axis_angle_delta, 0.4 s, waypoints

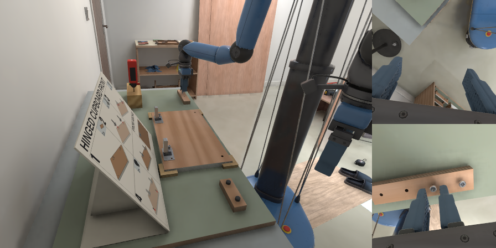R 24 -578 67, 0 0 -100, -68 -74 0, 20. L 515 112 220, 3 -4 -100, -99 16 -3, 94. Base. Camera 980 40 483, -74 -46 -49, -55 84 4

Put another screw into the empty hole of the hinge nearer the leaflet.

right position: 0.0 0.0 -1.4; rotation: -0.39 -0.92 0.09 0.1; gripper: 2.0
left position: 0.0 0.0 0.0
base: 0.0 0.0 0.0
